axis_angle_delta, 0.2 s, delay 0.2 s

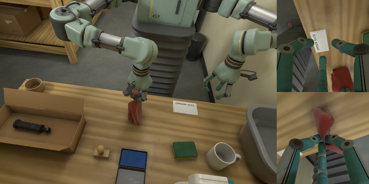R 458 -73 143, 0 0 -100, -82 -57 0, 6, tips 0 -12 147, 9 7 148, -10 4 146. L 399 251 181, 0 0 -100, 95 32 0, 43, tips 0 29 147, 26 -15 147, -26 -15 147. Camera 890 -54 676, -66 -3 -75, -12 99 6

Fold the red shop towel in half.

right position: -0.3 -4.9 -3.7; rotation: -0.41 0.90 0.15 0.1; gripper: 0.0; thumb: 0.0 0.2 -0.1; index: -0.3 -0.4 -0.3; middle: 0.1 0.2 0.0
left position: 0.0 0.0 0.0; rotation: 0.98 -0.17 -0.11 0.1; gripper: 4.3; thumb: 0.0 0.0 0.0; index: 0.0 0.0 0.0; middle: 0.0 0.0 0.0
